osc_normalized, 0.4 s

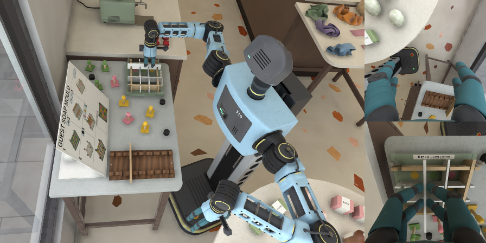R 242 -549 957, 0 1 -100, 31 95 1, 0, tips 19 -8 131, 19 7 131, -19 7 131, -19 -8 131. L 345 296 1050, 0 0 -100, 100 -5 0, 112, tips 19 66 131, 19 -66 131, -19 -66 131, -19 66 131. Base. Camera 691 454 2031, -35 -46 -81, -90 41 16

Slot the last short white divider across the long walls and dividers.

[-0.004, 0.002, -0.056, 0.000, 0.000, 0.000, 1.00, 0.000, 0.000, 0.000, 0.000, 0.000, 0.000, 0.000, 0.000, 0.000, 0.000, 0.000, 0.000, 0.000, 0.000, 0.000, 0.000, 0.000, 0.000, -1.00, 0.000, 0.000, 0.000, 0.000, 0.000, 0.000, 0.000, 0.000, 0.000, 0.000, 0.000, 0.000, 0.000, 0.000, 0.000]
